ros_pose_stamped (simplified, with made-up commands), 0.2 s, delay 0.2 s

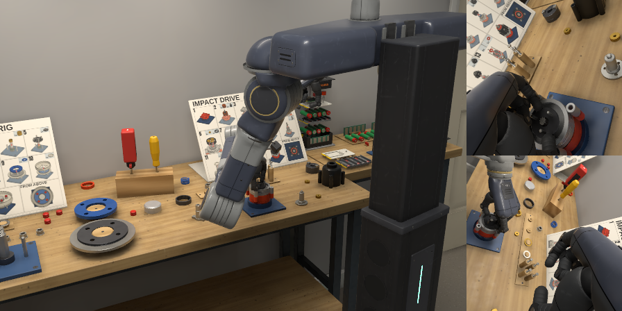R 462 -230 275, 0 0 -100, 48 88 0, 15, tips 17 25 106, 17 68 108, 6 44 74, -10 40 66, -21 39 60. L 438 -24 66, -3 -4 -100, -59 81 -2, 21, tips 17 -22 107, 17 -70 108, 6 -44 65, -10 -42 58, -22 -41 52. Base. Camera -751 888 743, 77 -53 -36, -57 -82 -2
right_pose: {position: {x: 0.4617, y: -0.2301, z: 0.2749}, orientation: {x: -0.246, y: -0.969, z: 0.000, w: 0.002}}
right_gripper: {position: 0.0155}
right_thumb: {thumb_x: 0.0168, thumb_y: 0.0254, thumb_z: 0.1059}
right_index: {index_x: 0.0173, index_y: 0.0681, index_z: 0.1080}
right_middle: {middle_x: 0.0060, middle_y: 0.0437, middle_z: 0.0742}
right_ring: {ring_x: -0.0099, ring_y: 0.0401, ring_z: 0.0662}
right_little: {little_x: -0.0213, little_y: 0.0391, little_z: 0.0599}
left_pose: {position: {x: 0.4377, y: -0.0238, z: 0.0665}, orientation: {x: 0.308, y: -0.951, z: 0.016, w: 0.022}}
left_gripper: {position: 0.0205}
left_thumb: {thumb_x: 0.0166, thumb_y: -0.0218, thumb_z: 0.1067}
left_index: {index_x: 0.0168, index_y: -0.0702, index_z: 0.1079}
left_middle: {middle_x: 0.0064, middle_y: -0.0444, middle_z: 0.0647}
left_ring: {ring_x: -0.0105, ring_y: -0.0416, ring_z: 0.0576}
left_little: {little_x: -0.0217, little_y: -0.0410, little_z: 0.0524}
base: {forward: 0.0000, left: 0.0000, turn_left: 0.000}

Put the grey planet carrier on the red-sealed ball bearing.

right_pose: {position: {x: 0.4640, y: -0.2336, z: 0.2483}, orientation: {x: -0.207, y: -0.978, z: 0.000, w: 0.003}}
right_gripper: {position: 0.0154}
right_thumb: {thumb_x: 0.0168, thumb_y: 0.0253, thumb_z: 0.1059}
right_index: {index_x: 0.0173, index_y: 0.0682, index_z: 0.1081}
right_middle: {middle_x: 0.0060, middle_y: 0.0438, middle_z: 0.0747}
right_ring: {ring_x: -0.0099, ring_y: 0.0395, ring_z: 0.0659}
right_little: {little_x: -0.0210, little_y: 0.0391, little_z: 0.0602}
left_pose: {position: {x: 0.4376, y: -0.0237, z: 0.0670}, orientation: {x: 0.308, y: -0.951, z: 0.016, w: 0.022}}
left_gripper: {position: 0.0182}
left_thumb: {thumb_x: 0.0166, thumb_y: -0.0228, thumb_z: 0.1067}
left_index: {index_x: 0.0168, index_y: -0.0693, index_z: 0.1079}
left_middle: {middle_x: 0.0064, middle_y: -0.0445, middle_z: 0.0647}
left_ring: {ring_x: -0.0107, ring_y: -0.0418, ring_z: 0.0573}
left_little: {little_x: -0.0209, little_y: -0.0401, little_z: 0.0533}
base: {forward: 0.0001, left: 0.0001, turn_left: 0.000}
